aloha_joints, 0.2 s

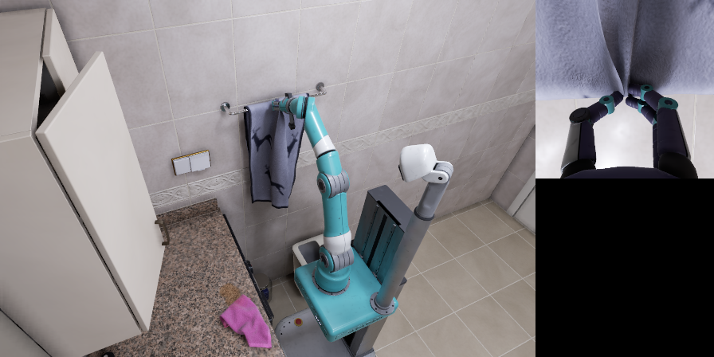R joints 89 12 48 -19 64 -106, 66 -507 1442, 0 -91 -42, 100 0 0, 3, tips 0 -9 118, 10 9 121, -10 7 120. Torso joints 581. Camera 585 581 2155, -29 -67 -68, -92 39 0
[1.549, 0.207, 0.839, -0.330, 1.120, -1.851, 0.03, 0.000, -0.009, 0.118, 0.010, 0.009, 0.121, -0.010, 0.007, 0.120, 0.581]

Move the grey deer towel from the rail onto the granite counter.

[1.544, 0.152, 0.855, -0.335, 1.118, -1.843, 0.00, 0.000, 0.013, 0.104, 0.010, -0.012, 0.109, -0.010, -0.013, 0.109, 0.581]
